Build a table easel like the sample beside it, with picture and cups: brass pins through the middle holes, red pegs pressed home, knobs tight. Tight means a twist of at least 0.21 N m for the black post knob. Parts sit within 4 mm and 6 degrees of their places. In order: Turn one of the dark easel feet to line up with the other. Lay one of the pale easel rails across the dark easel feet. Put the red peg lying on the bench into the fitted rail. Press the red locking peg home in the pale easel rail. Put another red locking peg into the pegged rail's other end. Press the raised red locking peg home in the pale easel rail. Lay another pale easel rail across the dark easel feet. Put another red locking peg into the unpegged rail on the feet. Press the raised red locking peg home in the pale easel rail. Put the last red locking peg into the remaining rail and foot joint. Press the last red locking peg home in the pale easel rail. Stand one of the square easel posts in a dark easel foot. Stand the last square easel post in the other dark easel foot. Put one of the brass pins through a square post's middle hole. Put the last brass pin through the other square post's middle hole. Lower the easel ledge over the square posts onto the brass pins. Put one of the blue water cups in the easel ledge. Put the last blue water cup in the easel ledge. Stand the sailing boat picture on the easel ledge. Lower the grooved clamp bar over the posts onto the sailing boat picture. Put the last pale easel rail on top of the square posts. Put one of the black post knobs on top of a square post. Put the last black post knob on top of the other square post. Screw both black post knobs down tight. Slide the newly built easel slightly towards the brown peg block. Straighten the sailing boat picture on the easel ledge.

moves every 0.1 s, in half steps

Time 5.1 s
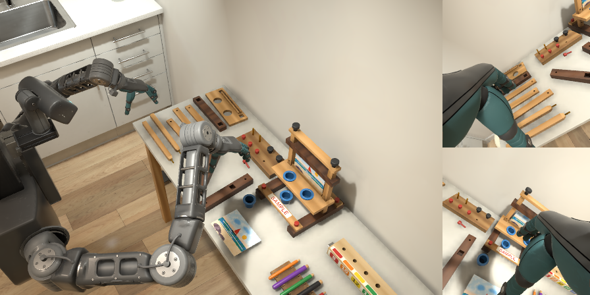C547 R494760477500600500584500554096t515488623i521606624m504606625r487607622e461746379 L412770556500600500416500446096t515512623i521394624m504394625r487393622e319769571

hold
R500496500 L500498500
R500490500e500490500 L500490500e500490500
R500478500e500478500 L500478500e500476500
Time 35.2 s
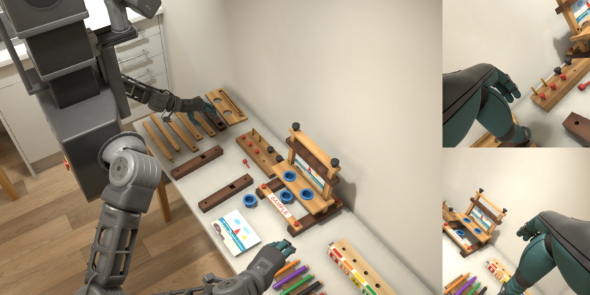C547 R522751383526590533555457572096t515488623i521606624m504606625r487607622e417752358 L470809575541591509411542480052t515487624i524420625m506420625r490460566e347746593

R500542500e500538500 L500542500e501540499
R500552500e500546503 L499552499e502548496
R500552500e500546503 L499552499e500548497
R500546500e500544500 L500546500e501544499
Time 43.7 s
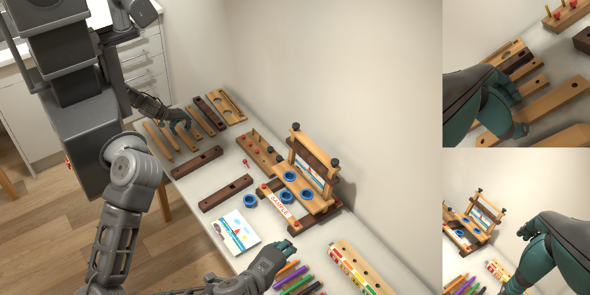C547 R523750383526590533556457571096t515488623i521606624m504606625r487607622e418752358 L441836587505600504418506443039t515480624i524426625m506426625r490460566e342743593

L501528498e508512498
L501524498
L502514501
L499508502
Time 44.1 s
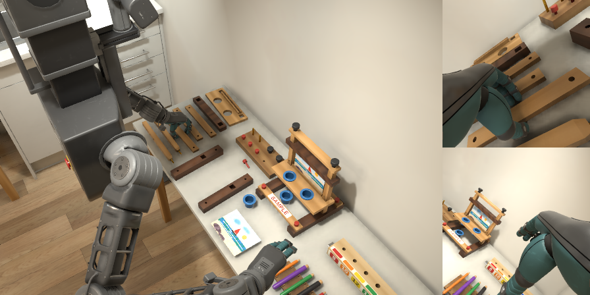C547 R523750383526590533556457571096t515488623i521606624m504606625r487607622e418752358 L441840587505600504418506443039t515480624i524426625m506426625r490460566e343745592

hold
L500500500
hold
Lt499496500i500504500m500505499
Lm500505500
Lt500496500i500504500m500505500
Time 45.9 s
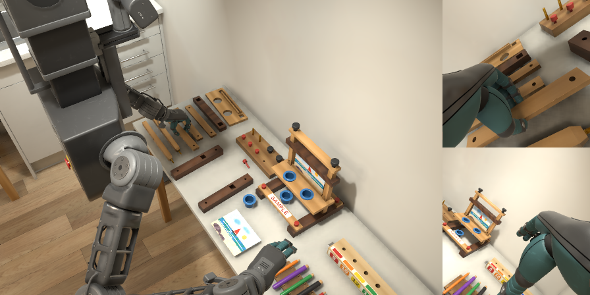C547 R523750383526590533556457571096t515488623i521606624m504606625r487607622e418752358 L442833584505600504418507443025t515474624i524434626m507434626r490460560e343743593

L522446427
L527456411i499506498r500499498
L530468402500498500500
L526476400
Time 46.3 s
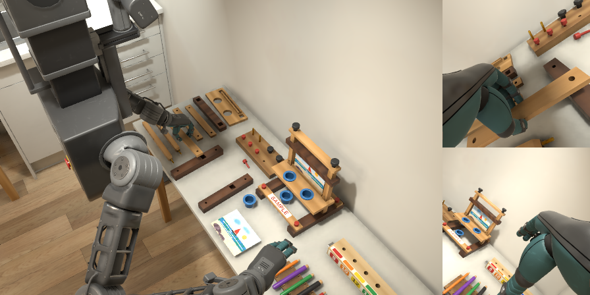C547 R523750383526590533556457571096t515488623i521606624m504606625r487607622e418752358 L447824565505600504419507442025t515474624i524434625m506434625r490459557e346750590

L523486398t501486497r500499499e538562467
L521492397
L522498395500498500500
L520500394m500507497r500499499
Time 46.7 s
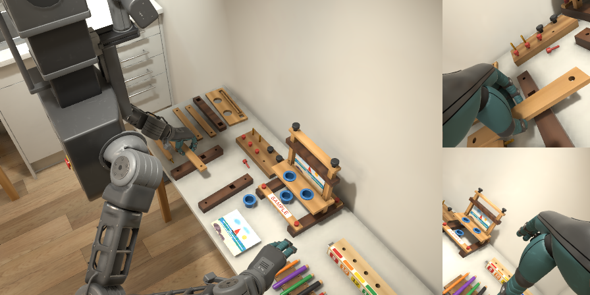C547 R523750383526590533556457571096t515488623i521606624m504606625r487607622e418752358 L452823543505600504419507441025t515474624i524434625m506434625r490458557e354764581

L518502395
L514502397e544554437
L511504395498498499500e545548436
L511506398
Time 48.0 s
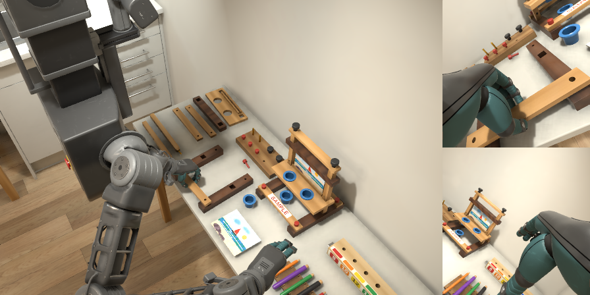C547 R523750383526590533556457571096t515488623i521606624m504606625r487607622e418752358 L456830511506600504420507441025t515474624i524434625m506434625r490457556e367781558

L501506503498500503500
L502510504495500504500
L501512503
L502510501
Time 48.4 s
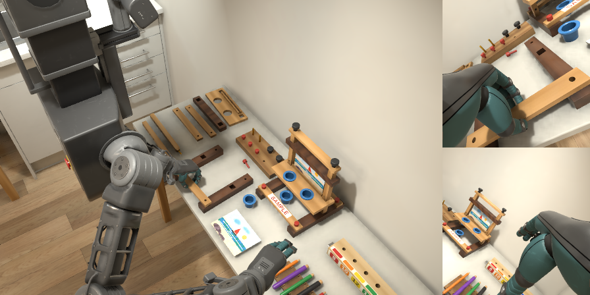C547 R523750383526590533556457571096t515488623i521606624m504606625r487607622e418752358 L456832511503600501420503440025t515474624i524434625m506434625r490457556e367781558

L500506500
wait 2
Lt500492498i500503499m500503499
Lt500501500i500501500m500501500
Lt500502500i500498500m500498500
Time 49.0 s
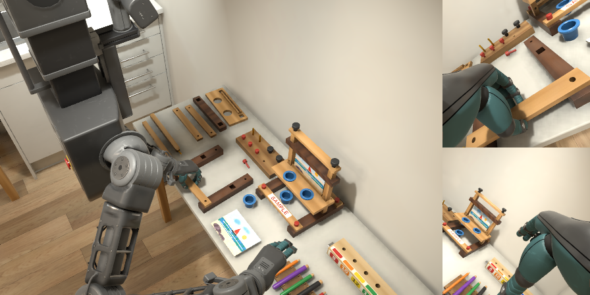C547 R523750383526590533556457571096t515488623i521606624m504606625r487607622e418752358 L456833511503600501420503440027t515476624i524433625m506434625r490457556e367781558

Lt500504500i500496500m500496500
Lt500505500i500493500m500493500r500501502
Lr500501505
Lt500502500r500501505
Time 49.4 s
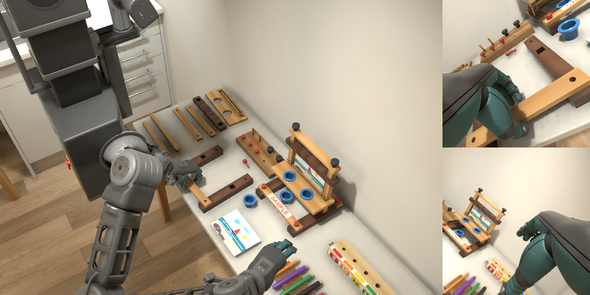C547 R523750383526590533556457571096t515488623i521606624m504606625r487607622e418752358 L456833511503600501420503440039t515481624i524427625m506427625r490458559e367781558

Lr500501506
L500490500r500501505
L500472500r500501504
L500458500e507496509
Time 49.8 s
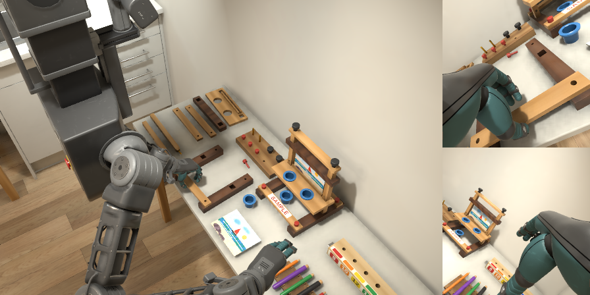C547 R523750383526590533556457571096t515488623i521606624m504606625r487607622e418752358 L456829511503600501420503440040t515481624i524426625m506426625r490460565e367781558

L500452500
L500462500t500499500
L500482500
hold
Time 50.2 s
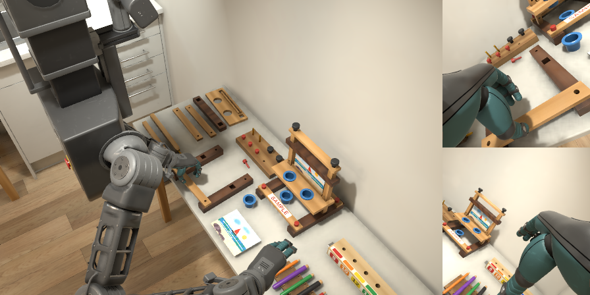C547 R523750383526590533556457571096t515488623i521606624m504606625r487607622e418752358 L456823511503600501420503440039t515480624i524426625m506426625r490460566e368781559

hold
Lt500501500i499498501
Lt500508501i498490502m499508497
Lt500519501i495480501m498522480
Lt500526499i494474498m499528461
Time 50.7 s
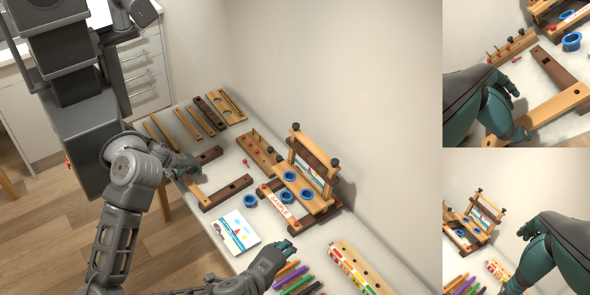C547 R523750383526590533556457571096t515488623i521606624m504606625r487607622e418752358 L456823511503600501420503440051t515493626i520410627m504444611r490460566e368781559

Lt501523498i494479497m501519457
hold
Lt500506499i498497499
Lm500500496
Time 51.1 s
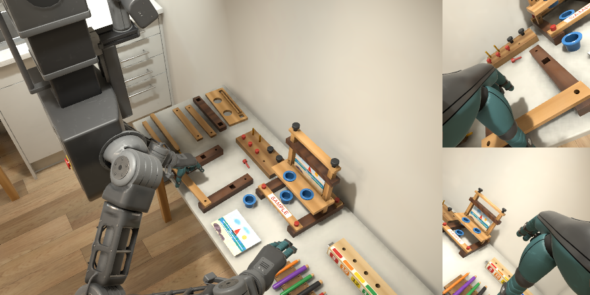C547 R523750383526590533556457571096t515488623i521606624m504606625r487607622e418752358 L456823511503600501420503440071t515512623i515395624m506457576r490460566e368781559

hold
Lt500488501i500512501
Lt500486502i500511502
Lt500487501i500514500
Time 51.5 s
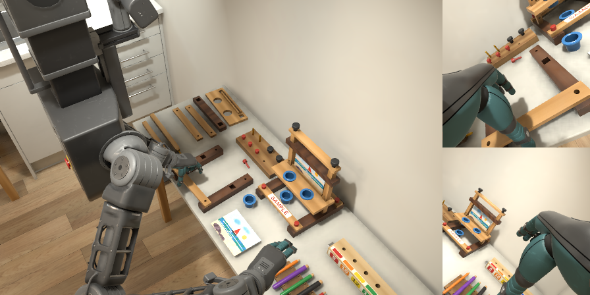C547 R523750383526590533556457571096t515488623i521606624m504606625r487607622e418752358 L456823511503600501420503440054t515500626i515406626m506456574r490460566e368781559

Li500512500
Lt500496499i500511500
Lt500491499i500512500
Lt500489500i500512500
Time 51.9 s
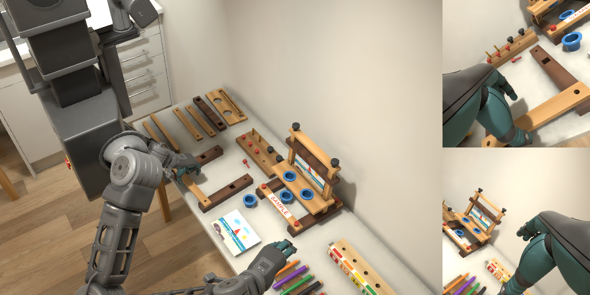C547 R523750383526590533556457571096t515488623i521606624m504606625r487607622e418752358 L456823511503600501420503440037t515491624i515422626m506456574r490460566e368781559

Lt500490500i500512500
Lt500490500i500505500
Lt500491500i500505500
Lt500490500
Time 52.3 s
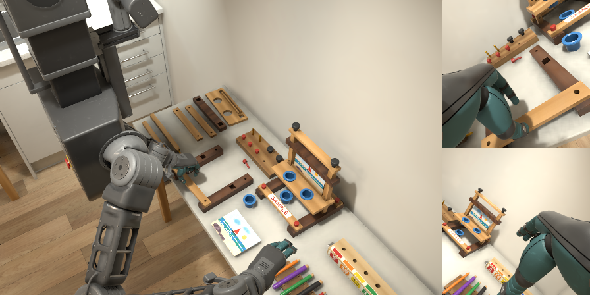C547 R523750383526590533556457571096t515488623i521606624m504606625r487607622e418752358 L456823511503600501420503440021t515479625i516430626m506457574r490460566e368781559

Lt500499499i500506499
Lt500497500i499502500
Lt500496499i500504499
Lt501490498i501508498m500500498r500500498
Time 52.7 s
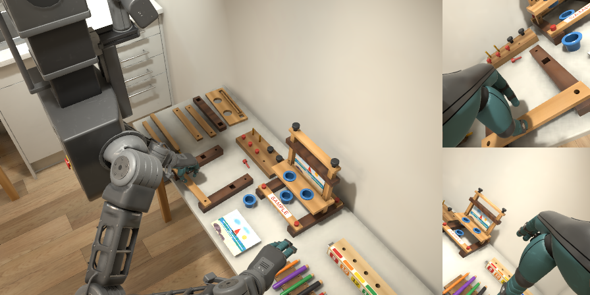C547 R523750383526590533556457571096t515488623i521606624m504606625r487607622e418752358 L456823511503600501420503440013t515474624i515435625m506457574r490460566e368781559

Lt500499500i500501500m500500501r500500501
Li499496501r500500501
Li499495501
hold
hold
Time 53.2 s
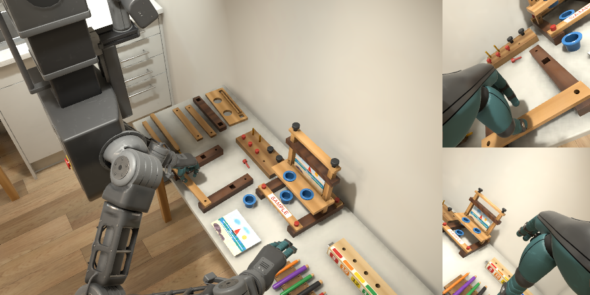C547 R523750383526590533556457571096t515488623i521606624m504606625r487607622e418752358 L456823511503600501420503440014t515474624i515433625m506457575r490460566e368781559

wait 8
L507500504
L520502514499502497500
L539504528498504496500
L561508543497506494500
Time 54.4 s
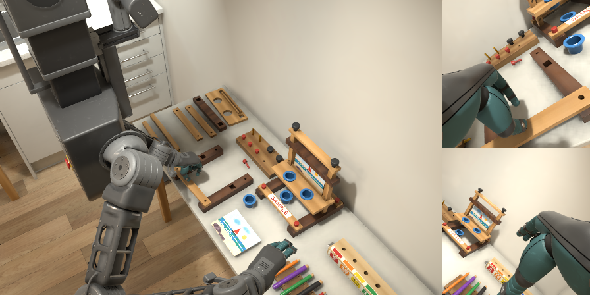C547 R523750383526590533556457571096t515488623i521606624m504606625r487607622e418752358 L460823514505600501419504441014t515474624i515433625m506457575r490460566e370780560

L576508552497506494500e532488528
L582508557496506491500e536484530
L584508558496508491500e535484527
L582510557496508491500e534486522
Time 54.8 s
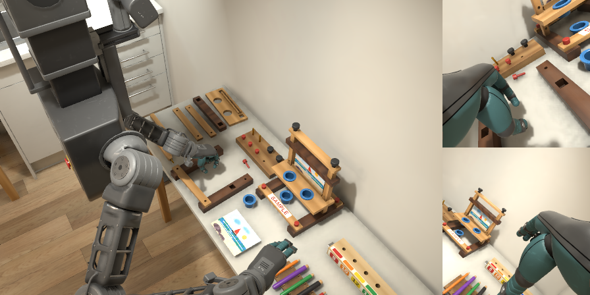C547 R523750383526590533556457571096t515488623i521606624m504606625r487607622e418752358 L477825525510599498417507445014t515474624i515433625m506457575r490460566e377777566

L583508556496506491500e536486518
L582508557496506491500e539486516
L582508557496506491500e540486514
L582510557495508493500
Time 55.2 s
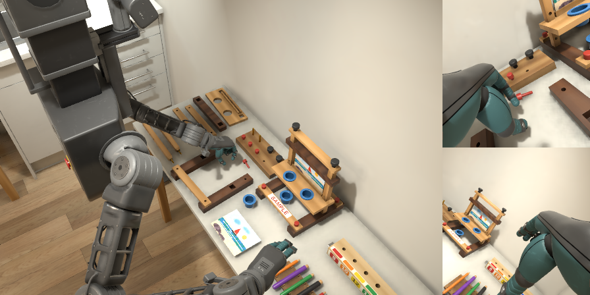C547 R523750383526590533556457571096t515488623i521606624m504606625r487607622e418752358 L495828537516599495415511449014t515474624i515433625m506457575r490460566e385774569

L573514550495506493500
L558524539497504494500
L534530525499504495500
L515524511
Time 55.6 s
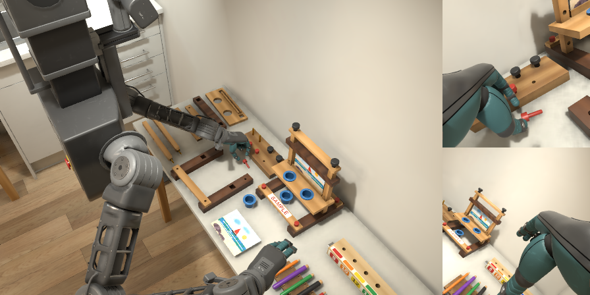C547 R523750383526590533556457571096t515488623i521606624m504606625r487607622e418752358 L508832546520598491413513452014t515474624i515433625m506457575r490460566e392773569

L502516504
hold
hold
hold
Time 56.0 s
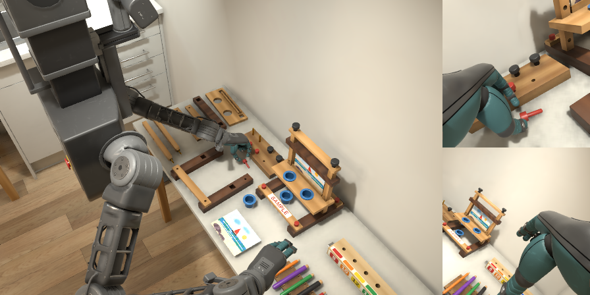C547 R523750383526590533556457571096t515488623i521606624m504606625r487607622e418752358 L508834546520598491413514452014t515474624i515433625m506457575r490460566e392773569

L498504499
L498512499
L498522499
L501528498
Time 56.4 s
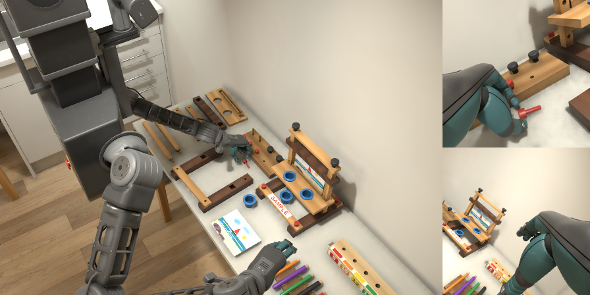C547 R523750383526590533556457571096t515488623i521606624m504606625r487607622e418752358 L508837546520598491413514452014t515474624i515433625m506457575r490460566e392774568

L501524498
L500514500
L499508502
hold
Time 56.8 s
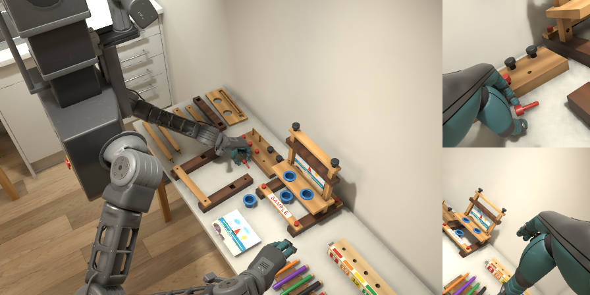C547 R523750383526590533556457571096t515488623i521606624m504606625r487607622e418752358 L508840546520598491413514452014t515474624i515433625m506457575r490460566e393774566

hold
Lt500495500i500504500
hold
Lt500495500i500505500
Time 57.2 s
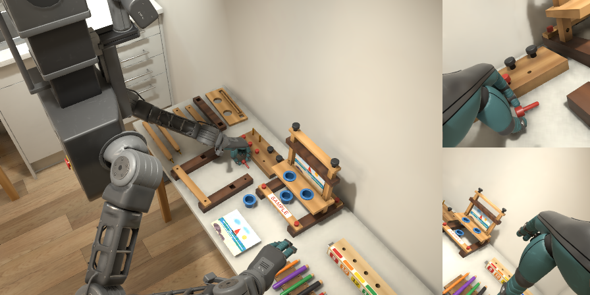C547 R523750383526590533556457571096t515488623i521606624m504606625r487607622e418752358 L508840546520598491413514452009t515470624i515436625m506457575r490460566e393774566

Lt500496500i500505500
Lt500496500i500505500
Lt500501500i500501500
Lt501496499i501505499m500500499r500500499
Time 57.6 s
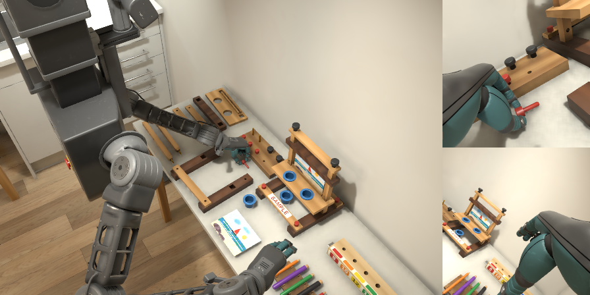C547 R523750383526590533556457571096t515488623i521606624m504606625r487607622e418752358 L508840546520598491413514452006t515469624i515439626m506457575r490460566e393774566

Lt501492498i502509497m500500497r500500497
L500498500t501488497i502511496
L498484499m500500497r500500497e501492510
L494468499503500502500t501487496i501511496m500500497r500500497e500490516
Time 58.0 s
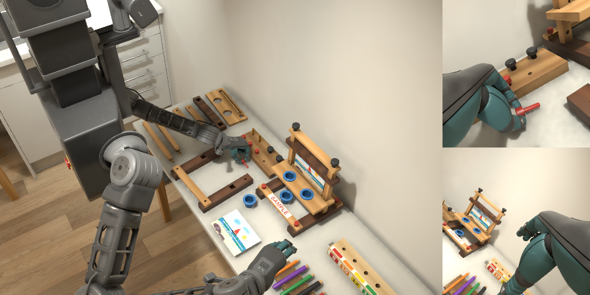C547 R523750383526590533555457571096t515488623i521606624m504606625r487607622e418752358 L508838546520598492413514452005t515468624i516440625m506456571r490460562e393774567

L476458493514500508500m500500497r500500497
L456458484524500514500m500500497r500500497
L441466477531500518500
L439478478533500519500t502488497i502511497m500500497r500499497
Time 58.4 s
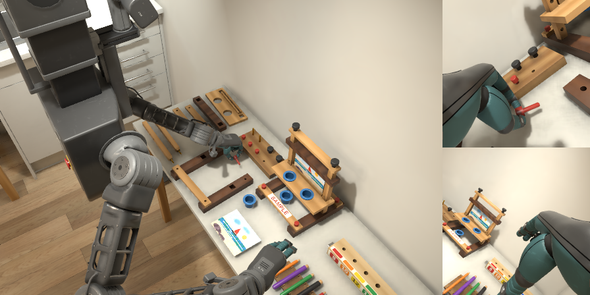C547 R523750383526590533556457571096t515488623i521606624m504606625r487607622e418752358 L498830543510599509412513455004t515468624i516440625m506456568r490459559e390773569

L437486477533500519500
L437486477536500518500m500500497e500504493
L437486477536500518500m500500497r500499499e505504491
L439488478535500520500
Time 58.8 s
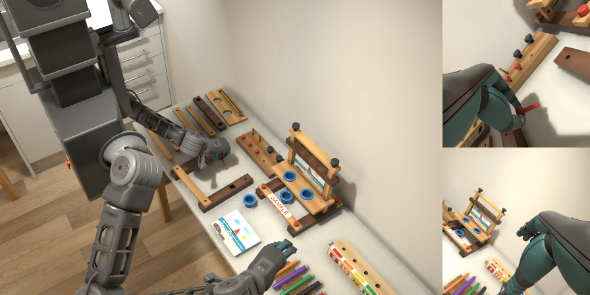C547 R523750383526590533556457571096t515488623i521606624m504606625r487607622e418752358 L484827540497594534410513458004t515467624i516440626m506456564r490458557e390774568

L439490478535500520500m500499498r500499499
L439488478535500520500
L436488479533500519500
L436488479533498519500
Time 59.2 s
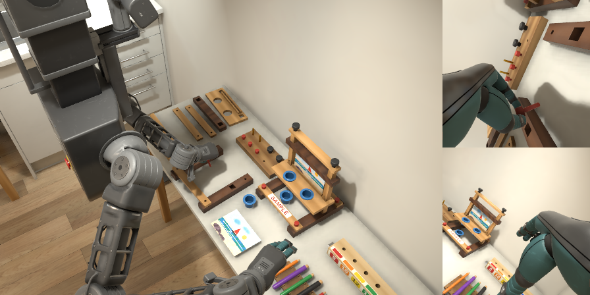C547 R523750383526590533556457571096t515488623i521606624m504606625r487607622e418752358 L470824536485582555408510461005t515467624i516440626m506455563r490457556e390776564

L436490479535498520500
L438490480535500520500e494518466
L438490480535500520500e478524459
L436492479535500520500e454532440
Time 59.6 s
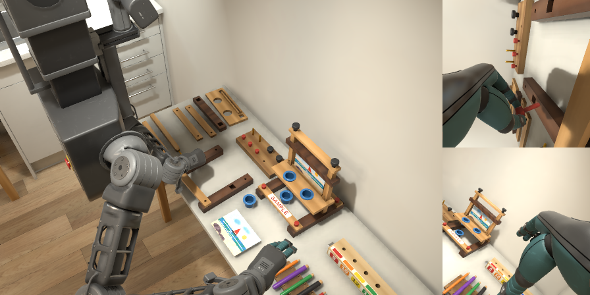C547 R523750383526590533556457571096t515488623i521606624m504606625r487607622e418752358 L456821533475563574407506463005t515467624i516440626m506455563r490457556e388780558

L436492479535500520500e432534426
L435494480533500519500e424530423
L440504483532500516500e436520435
L453512486529500514500e453512449
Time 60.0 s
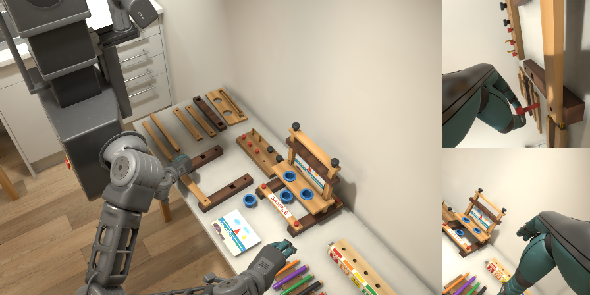C547 R523750383526590533556457571096t515488623i521606624m504606625r487607622e418752358 L443820529468540586407503464005t515467624i516440626m506455563r490457556e374786543

L473518491518500508500e470506464
L489518498e481502477
L497512501e486502485
L500506500e488502488
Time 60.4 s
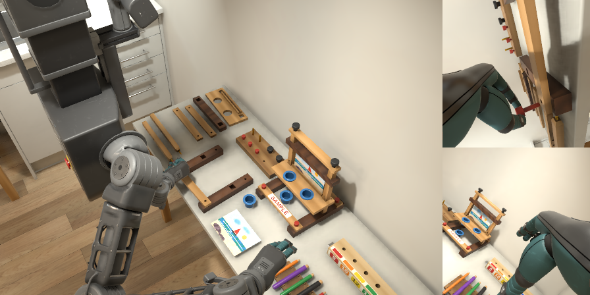C547 R523750383526590533556457571096t515488623i521606624m504606625r487607622e418752358 L441822528467534588407502464005t515467624i516440626m506455563r490457556e369787537

hold
hold
hold
L502500501502500501500
L503500499503500502500e497500489
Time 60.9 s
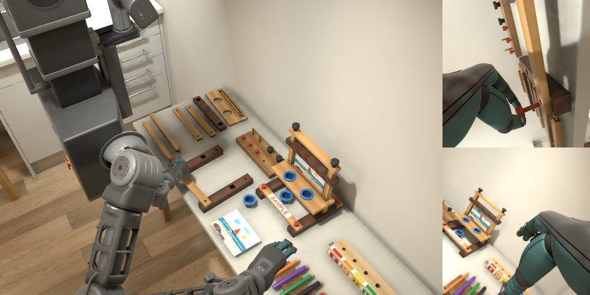C547 R523750383526590533556457571096t515488623i521606624m504606625r487607622e418752358 L441822528467534588407502465005t515467624i516440626m506455563r490457556e368787536

L505500499502500504500e495500481
L505502499504500505500e495502481
L504504498e497502482
L501508498e493500484
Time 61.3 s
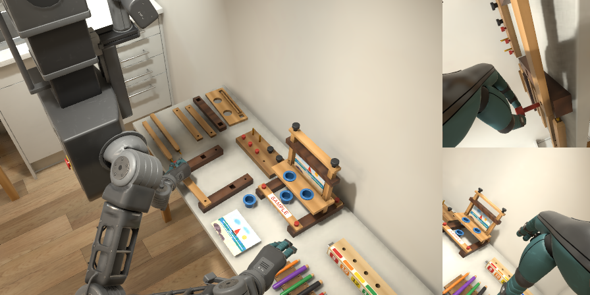C547 R523750383526590533556457571096t515488623i521606624m504606625r487607622e418752358 L442823528466531589407501464005t515467624i516440626m506455563r490457556e368787532

L500510500e490500485
L500512500e489500484
L500512500e491500483
L498498499t504489497e503500506
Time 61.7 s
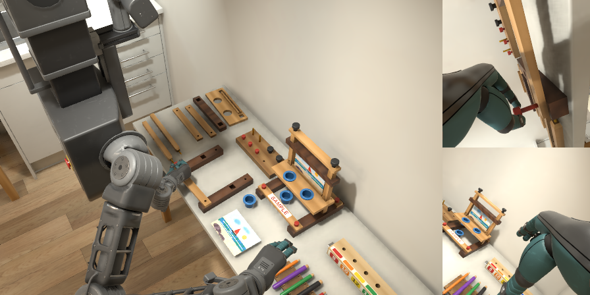C547 R523750383526590533556457571096t515488623i521606624m504606625r487607622e418752358 L442825528466531589407501465005t514467624i516440626m506455563r490457556e366787529

hold
hold
hold
hold
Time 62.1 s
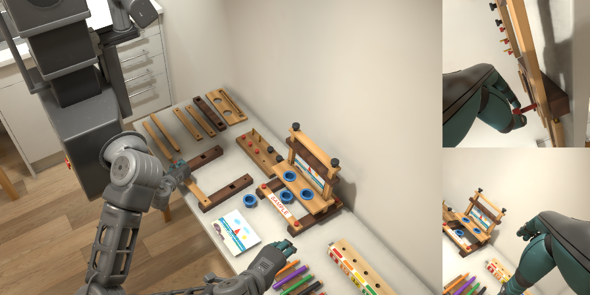C547 R523750383526590533556457571096t515488623i521606624m504606625r487607622e418752358 L442824528467531589406501465005t516467624i516440626m506455563r490457556e366787531

hold
L500500504502500501500e496500495
L501500505502500504500e493500489
L501500505503500506500e494500487
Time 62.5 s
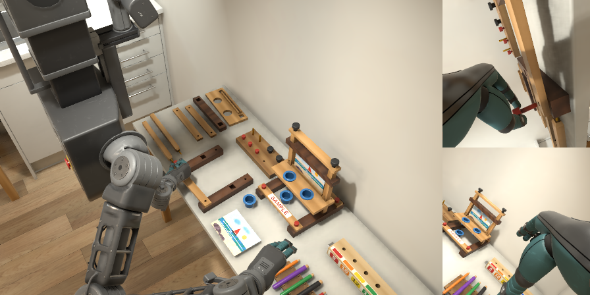C547 R523750383526590533556457571096t515488623i521606624m504606625r487607622e418752358 L442824529466529589406499465005t516467624i516440626m506455563r490457556e366787530

L501500505e494500487
hold
L501502503502500501500
L502500501
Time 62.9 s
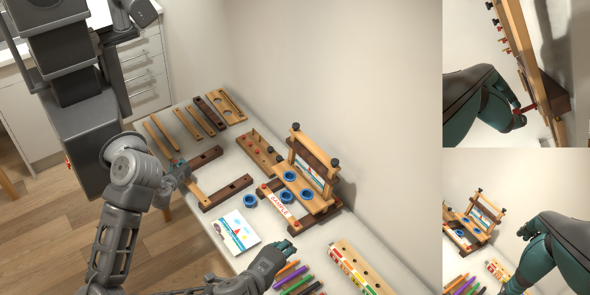C547 R523750383526590533556457571096t515488623i521606624m504606625r487607622e418752358 L442824530465527590407498464005t516467624i516440626m506455563r490457556e365787528

hold
hold
Lt500488496
hold
L500502500
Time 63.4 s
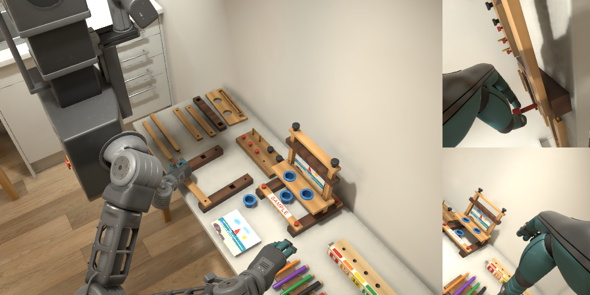C547 R523750383526590533556457571096t515488623i521606624m504606625r487607622e418752358 L442824529465527590407498464005t516467624i516440626m506455563r490457556e365787528

L500506500502500501500
L500508500
L500508500
L500510500
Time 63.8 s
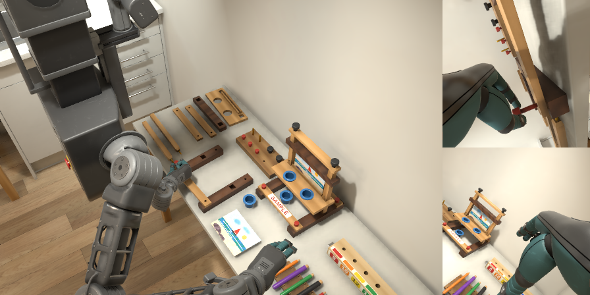C547 R523750383526590533556457571096t515488623i521606624m504606625r487607622e418752358 L442825529465527590407498464005t516467624i516440626m506455563r490457556e365787528

L500512500
L501510498
L503510499
L503510499
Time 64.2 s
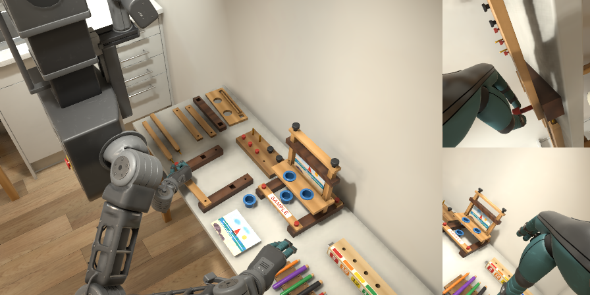C547 R523750383526590533556457571096t515488623i521606624m504606625r487607622e418752358 L442827529465527590407498464005t516467624i516440626m506455563r490457556e366787527

L500510500
L498510499
L498512499
hold
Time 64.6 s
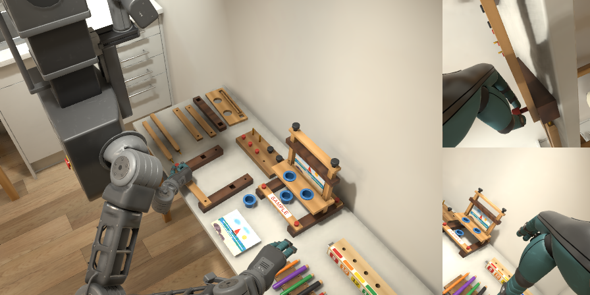C547 R523750383526590533556457571096t515488623i521606624m504606625r487607622e418752358 L442829529465527590407498464005t515467624i516439626m506455563r490457556e366787526

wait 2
Lt501494499i501506498
Lt500501500i500501500
Lt500502500i500498500
Lt500504500i499496500
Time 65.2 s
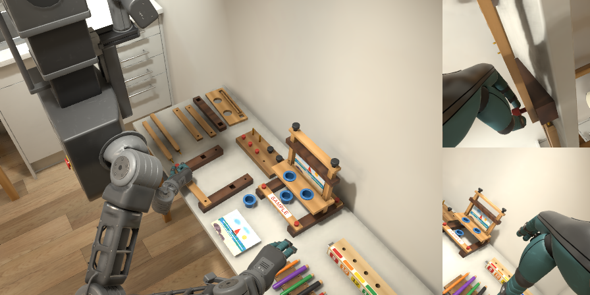C547 R523750383526590533556457571096t515488623i521606624m504606625r487607622e418752358 L442830529465527590407498464008t515469624i516437626m506455563r490457556e366787526

L499500502t500506500i499493500m500500502r500501502
Lt500504500i499495499m500503504r500501505
Lm500500505r500502506
Li500500499m500502505r500502506
